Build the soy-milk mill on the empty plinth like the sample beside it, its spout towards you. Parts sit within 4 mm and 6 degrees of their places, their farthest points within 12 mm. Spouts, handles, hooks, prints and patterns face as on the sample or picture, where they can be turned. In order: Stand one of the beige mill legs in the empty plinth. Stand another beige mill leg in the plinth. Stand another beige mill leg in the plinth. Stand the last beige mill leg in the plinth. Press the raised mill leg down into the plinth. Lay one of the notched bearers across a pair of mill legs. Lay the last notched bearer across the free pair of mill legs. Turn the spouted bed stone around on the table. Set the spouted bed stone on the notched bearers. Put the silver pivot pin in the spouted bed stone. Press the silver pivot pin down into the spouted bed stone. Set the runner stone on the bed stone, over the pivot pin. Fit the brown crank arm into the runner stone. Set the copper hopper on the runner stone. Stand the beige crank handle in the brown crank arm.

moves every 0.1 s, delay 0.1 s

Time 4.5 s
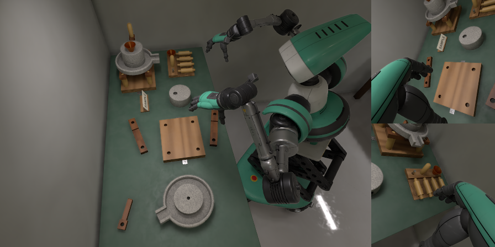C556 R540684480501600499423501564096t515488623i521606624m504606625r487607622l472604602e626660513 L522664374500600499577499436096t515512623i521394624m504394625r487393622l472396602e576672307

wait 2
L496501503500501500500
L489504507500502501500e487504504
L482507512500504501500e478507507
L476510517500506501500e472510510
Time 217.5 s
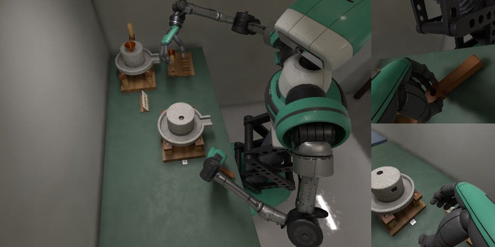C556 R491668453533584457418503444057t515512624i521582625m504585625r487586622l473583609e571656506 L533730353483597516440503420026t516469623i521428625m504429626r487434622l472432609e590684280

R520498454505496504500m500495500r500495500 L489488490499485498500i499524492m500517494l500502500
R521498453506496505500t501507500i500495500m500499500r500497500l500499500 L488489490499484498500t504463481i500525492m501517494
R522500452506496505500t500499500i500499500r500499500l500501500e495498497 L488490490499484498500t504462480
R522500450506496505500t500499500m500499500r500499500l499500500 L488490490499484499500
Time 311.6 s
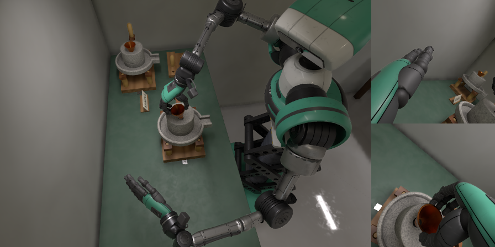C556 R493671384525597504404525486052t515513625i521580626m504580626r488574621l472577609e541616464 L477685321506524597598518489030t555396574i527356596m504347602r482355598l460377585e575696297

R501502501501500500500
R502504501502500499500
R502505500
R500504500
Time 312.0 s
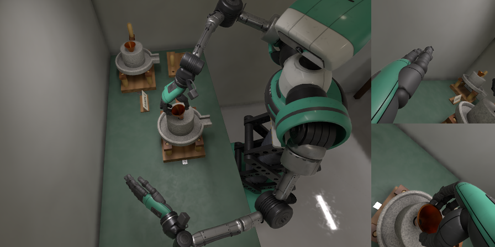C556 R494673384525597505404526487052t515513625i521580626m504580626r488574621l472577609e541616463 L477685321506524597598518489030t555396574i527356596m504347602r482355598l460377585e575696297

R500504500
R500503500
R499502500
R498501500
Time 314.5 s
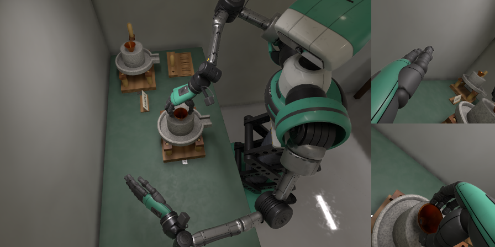C556 R497678384502600502401502486055t515511625i521582626m504582626r488577621l472579609e543615469 L477685321506524597598518489030t555396574i527356596m504347602r482355598l460377585e575696297

Rr500509500l501507500
Rr500508500
hold
Rl500502500
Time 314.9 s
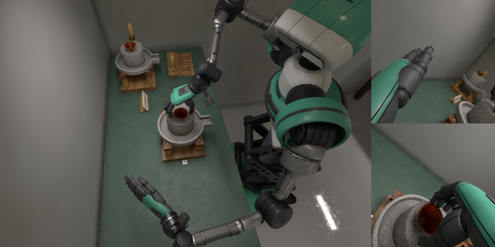C556 R497678384502600502401502486064t515507625i521586626m504587626r488586621l473586609e543615469 L477685321506524597598518489030t555396574i527356596m504347602r482355598l460377585e575696297

Rl500503500
Rm500499500
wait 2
R500493500
R500486502
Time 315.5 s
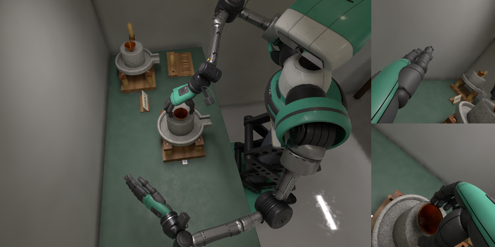C556 R497678384502600502401502486064t515507625i521586626m504586626r488587621l473589609e543615469 L477685321506524597598518489030t555396574i527356596m504347602r482355598l460377585e575696297

R499483508500501500500
R498485516500502500500
R497492527500503500500
R496499538500505500500e513499528
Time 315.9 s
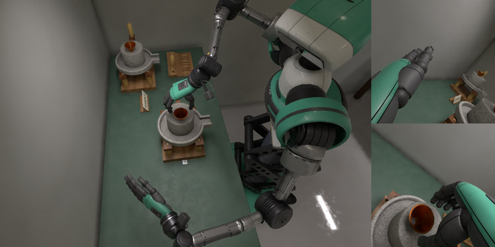C556 R496673387502600502401502488064t515507625i521586626m504586626r488587621l473589609e545613472 L477685321506524597598518489030t555396574i527356596m504347602r482355598l460377585e575696297

R495504544500505500500e516500532
R495506546500505500500t500502500i500498500m500497500r500497500l500499500
R494508547500505500500t500507500i500493500m500491500r500491500l500493500
R495511548500506500500t500511500i500489500m500495500r500490500l500489500
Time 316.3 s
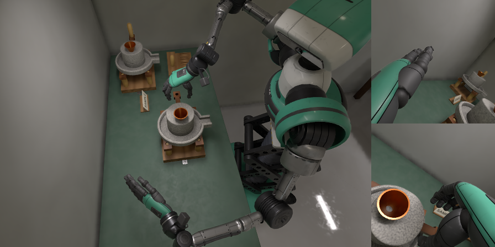C556 R494673404502600502400502494064t515507625i521586626m504585626r488586621l473589609e551613484 L477685321506524597598518489030t555396574i527356596m504347602r482355598l460377585e575696297

R494511549500506500500i500496500m500494500r500495500l500495500e521510531
R494511550500506500500t500503500i500496500m500496500r500497500l500497500e523508529
R494512551500506500500t500499500m500499500l500498500e523509526
R494513552500506500500t500503499i500495499m500499499e525510526
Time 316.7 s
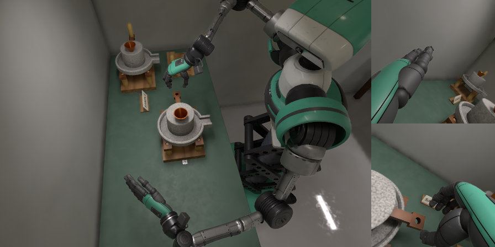C556 R492678424502600501400502503046t515517625i521578626m504577626r488578621l473580610e560618497 L477685321506524597598518489030t555396574i527356596m504347602r482355598l460377585e575696297

R494514553500506501500t500502500i500499500m500499500r500499500l500500499
R494514554500507500500t500503500i500498500m500497500l500500499
R494515554500507500500t500500501i500501500m500499500
R493515555500507500500t500499500
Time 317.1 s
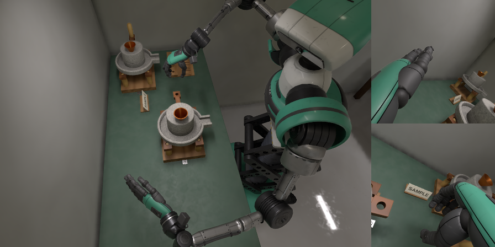C556 R489683446501600500401501512042t515518624i521575626m504576626r488576621l473578609e570623507 L477685321506524597598518489030t555396574i527356596m504347602r482355598l460377585e575696297

R493516555500506501500t500499500l500500501e523510515
R493515554500506501500
R494514553500506500500
R494515552500506500500
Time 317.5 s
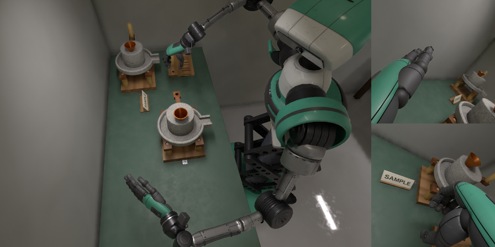C556 R486690468501600500402501521043t515518625i521575625m504576625r488576621l473578609e579628513 L477685321506524597598518489030t555396574i527356596m504347602r482355598l460377585e575696297

R494516551500506500500
R494517550501506501500
R495516549501506501500e507504503
R495516548500506501500
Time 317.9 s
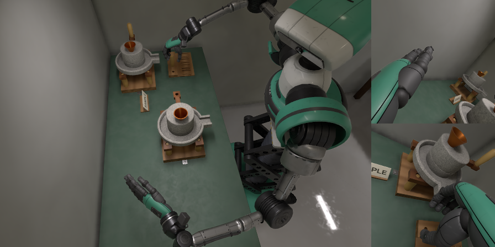C556 R484697489501600500404501529043t515518625i521575625m504576625r488576621l473578610e585632516 L477685321506524597598518489030t555396574i527356596m504347602r482355598l460377585e575696297

R494516546500506500500
R495518544500505500500
R495519541500505500500
R496520537500505501500
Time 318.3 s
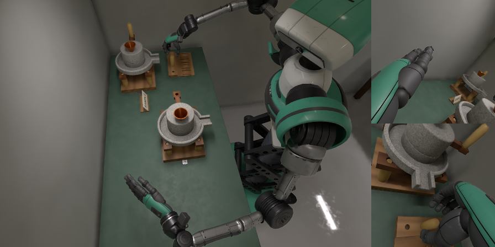C556 R482704508501600499407501536043t515518625i521575625m504576625r488576621l473578610e586634516 L477685321506524597598518489030t555396574i527356596m504347602r482355598l460377585e575696297

R497517525
R498514515
R499508506501501500500
hold
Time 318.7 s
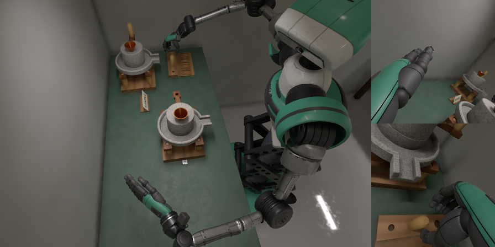C556 R480711520500600499408500540043t515518625i521575625m504576625r488576621l473578610e584636516 L477685321506524597598518489030t555396574i527356596m504347602r482355598l460377585e575696297

hold
hold
R501506499500499500500
R501513499e497501499
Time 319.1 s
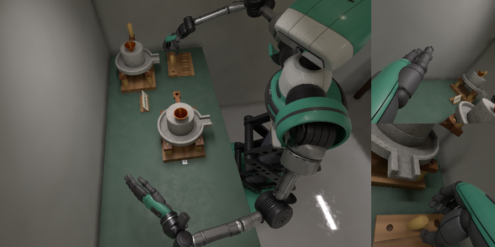C556 R480712520500600500409500541043t515518625i521575625m504576625r488576621l473578610e584637515 L477685321506524597598518489030t555396574i527356596m504347602r482355598l460377585e575696297

R501519499e494502498
R499520499
R500519500
R500516500
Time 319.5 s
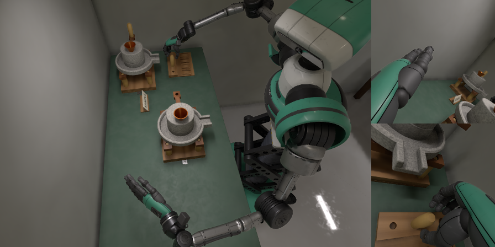C556 R480719520500600500408500540043t515518625i521575625m504576625r488576621l473578610e582638515 L477685321506524597598518489030t555396574i527356596m504347602r482355598l460377585e575696297

R501509500
R500503500
hold
Rt500504500i500498500m500497500r500497500l500499500
